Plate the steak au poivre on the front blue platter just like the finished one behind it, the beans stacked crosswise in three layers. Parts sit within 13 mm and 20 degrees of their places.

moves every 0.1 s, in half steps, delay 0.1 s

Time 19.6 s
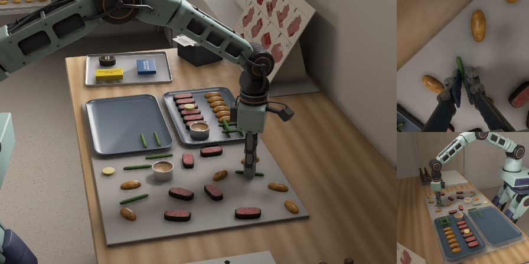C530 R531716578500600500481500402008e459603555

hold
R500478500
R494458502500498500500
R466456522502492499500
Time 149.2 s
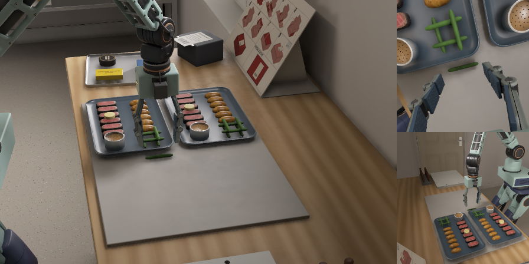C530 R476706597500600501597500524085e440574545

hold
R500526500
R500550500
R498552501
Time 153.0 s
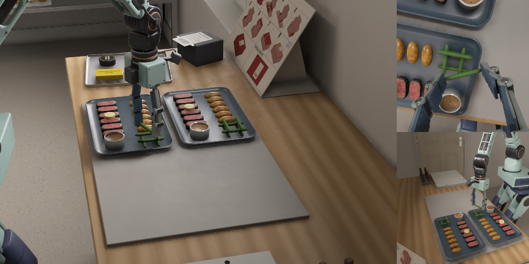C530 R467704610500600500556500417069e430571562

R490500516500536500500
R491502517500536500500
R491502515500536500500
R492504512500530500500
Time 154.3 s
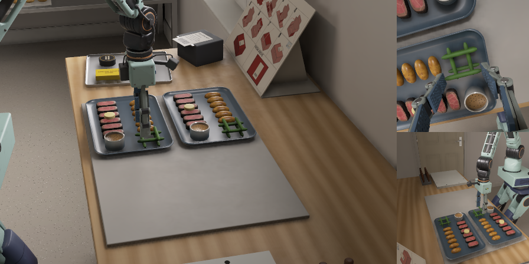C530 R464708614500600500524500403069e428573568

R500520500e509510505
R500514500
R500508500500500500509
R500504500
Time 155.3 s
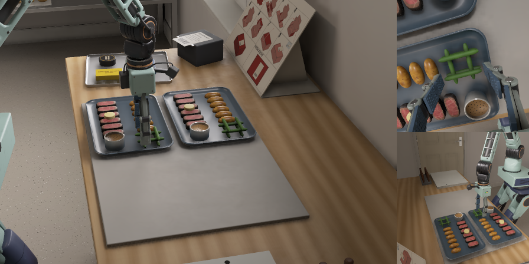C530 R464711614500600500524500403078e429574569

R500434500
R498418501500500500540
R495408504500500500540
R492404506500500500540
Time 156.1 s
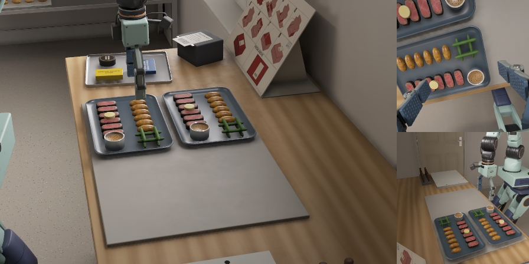C530 R459677618501600500524500403137e414561559

R473500521
R491502507
hold
hold
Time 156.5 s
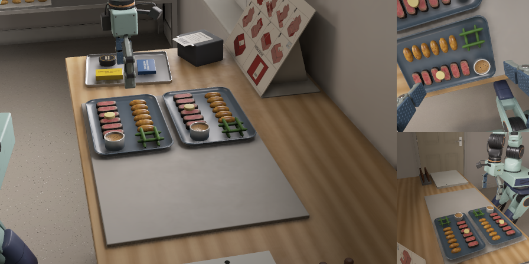C530 R454676622500600500524500403138e413561560

hold
hold
hold
hold
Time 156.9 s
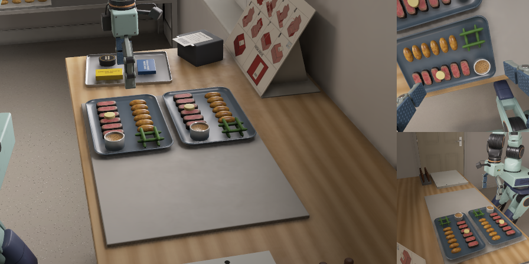C530 R455677622500600500524500403138e413561560

hold
hold
hold
hold
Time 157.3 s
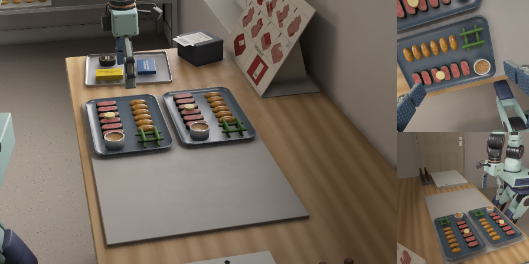C530 R455677622500600500524500403138e413561560

done
